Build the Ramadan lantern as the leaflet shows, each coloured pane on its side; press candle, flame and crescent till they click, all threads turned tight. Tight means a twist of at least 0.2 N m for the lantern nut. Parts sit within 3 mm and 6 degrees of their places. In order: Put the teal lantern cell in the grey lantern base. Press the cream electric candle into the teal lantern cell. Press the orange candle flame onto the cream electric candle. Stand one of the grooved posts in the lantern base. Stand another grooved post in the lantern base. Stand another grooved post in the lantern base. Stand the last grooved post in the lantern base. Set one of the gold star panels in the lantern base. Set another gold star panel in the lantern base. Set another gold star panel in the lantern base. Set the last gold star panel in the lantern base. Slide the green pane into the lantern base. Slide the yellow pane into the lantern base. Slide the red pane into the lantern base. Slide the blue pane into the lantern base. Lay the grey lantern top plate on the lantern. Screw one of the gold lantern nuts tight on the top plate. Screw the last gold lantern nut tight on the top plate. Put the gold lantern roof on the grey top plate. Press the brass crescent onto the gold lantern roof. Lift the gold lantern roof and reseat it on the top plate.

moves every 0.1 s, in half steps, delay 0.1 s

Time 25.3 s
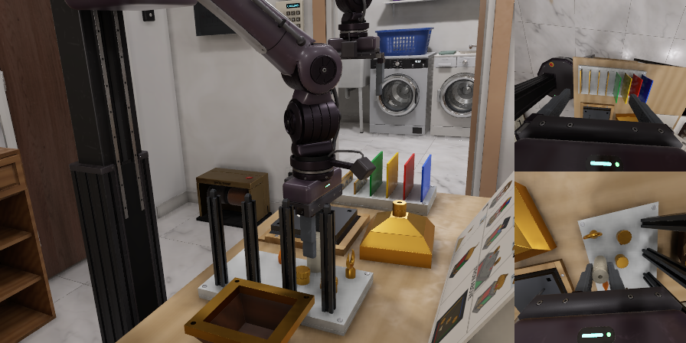C517 R520588420500600500442500418026e467467407 L556541526500600500588500453110e537438590

R497440503
R493422510
R489420529
R484434551
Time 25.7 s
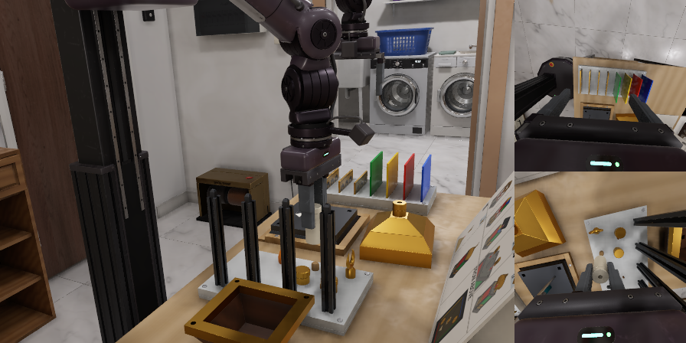C517 R520574422501600500442500418026e465460402 L556541526500600500588500453110e537438590

R482456576e514482507
R482478592
R493492600
R503498602
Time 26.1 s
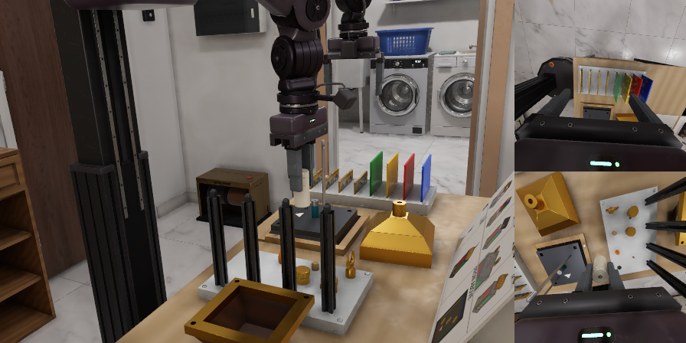C517 R517566442500600500442500418026e468456404 L556541526500600500588500453110e537438590

R519500599
R530504594
R532516580
R528528562
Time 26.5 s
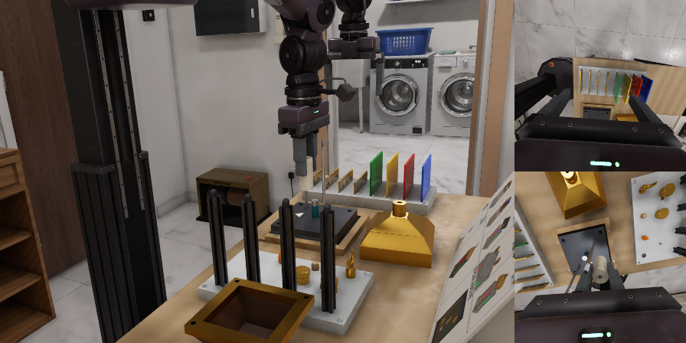C517 R522567461500600500442499418026e475460414 L556541526500600500588500453110e538438589

R517532536
R507530515
R501518502
hold
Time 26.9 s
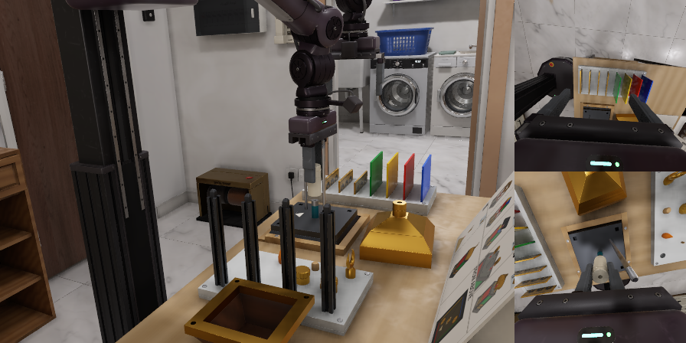C517 R526574468500600500442500418026e480465424 L556541526500600500588500453110e538438589

R496498500
R496498502
hold
hold
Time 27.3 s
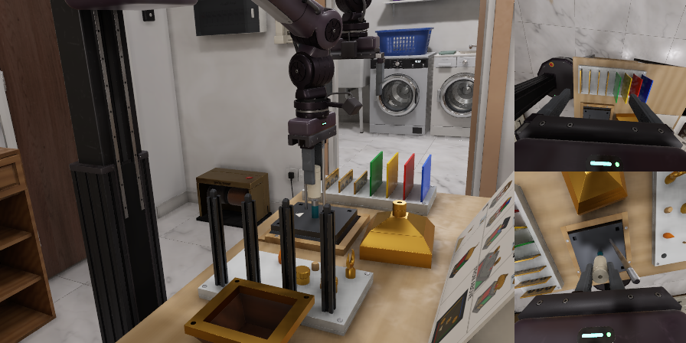C517 R526574468500600500442500418026e480465424 L556541526500600500588500453110e538438589

R497502499
R498508496
R497514497
R497518499
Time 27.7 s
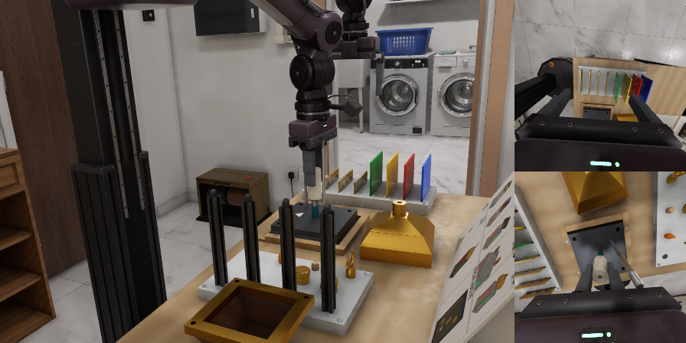C517 R526576468500600500442500418026e480466425 L556541526500600500588500453110e538438589

R497512499
hold
hold
R497518499
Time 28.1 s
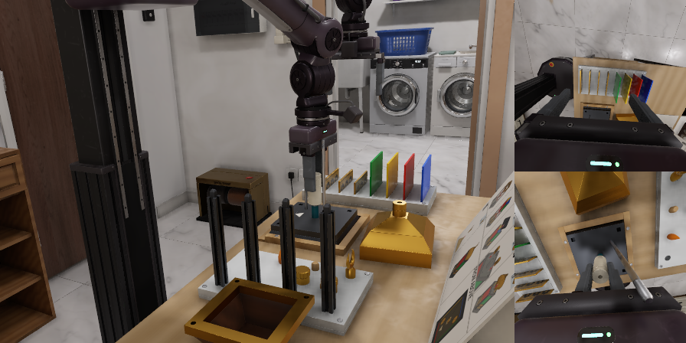C517 R526578468500600500442500418026e480467426 L556541526500600500588500453110e538438589

R497536499
R496538500
R496532500
R497528499
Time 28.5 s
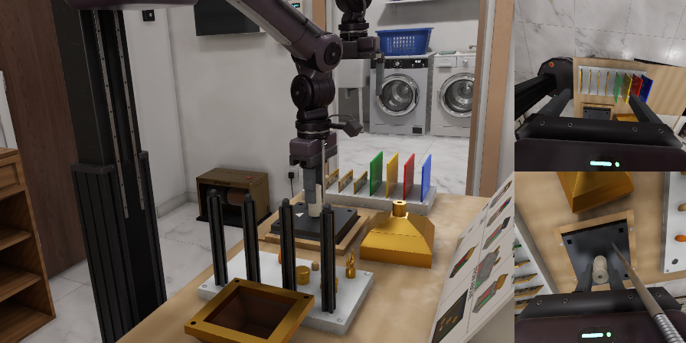C517 R526585468500600500442500418026e480472429 L556541526500600500588500453110e538438589

R497528499
R497530499
hold
hold
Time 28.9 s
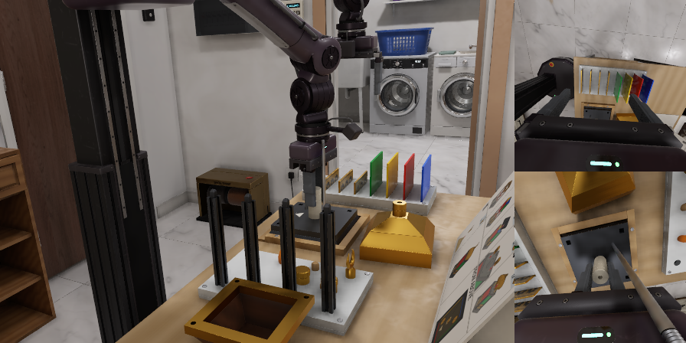C517 R526586468501600499442500419027e480472431 L555540526500600500588500453110e538438589

hold
R496518500
R496514500
R496510500e503498507
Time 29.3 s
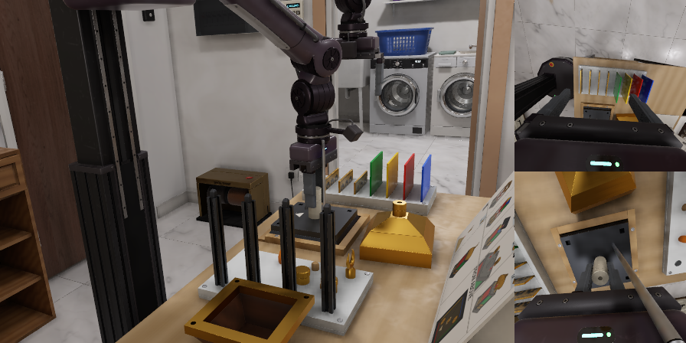C517 R526586468500600500442500418026e480473431 L556541526500600500588500453110e538438589

R496504500e505496506
R498500501
R498496501
R496494502
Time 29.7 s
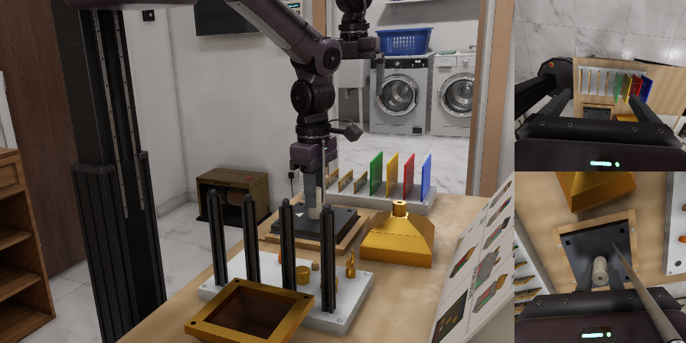C517 R526586468500600500442500418026e480471430 L557541526500600500588500453110e538438589

R496494500
hold
hold
R496494500500498500514
hold
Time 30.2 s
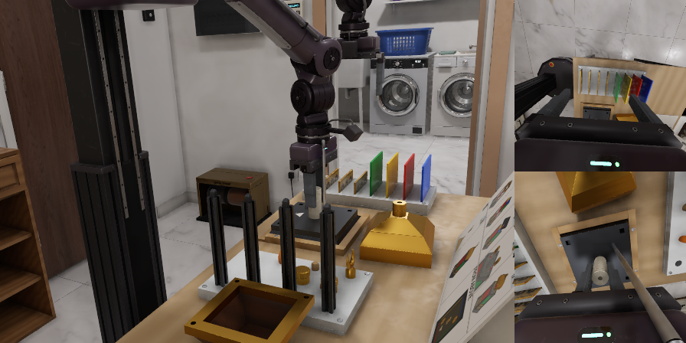C517 R526586468500600500442500418026e480471430 L556541526500600500588500453110e538438590

R497494499500500500500
hold
hold
hold
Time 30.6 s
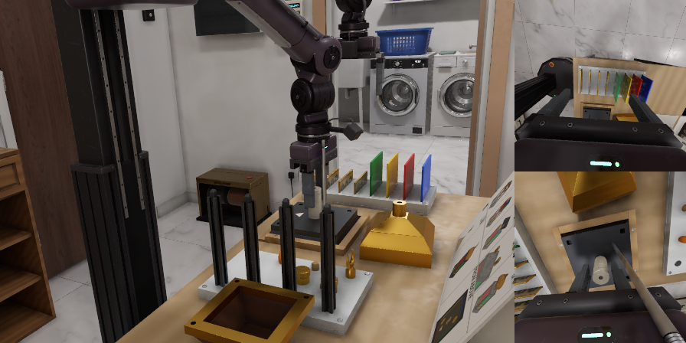C517 R526586468500600500443500418040e480471430 L556541526500600500588500453110e538438590

R497490499
R497472499
R495448494
R489428485
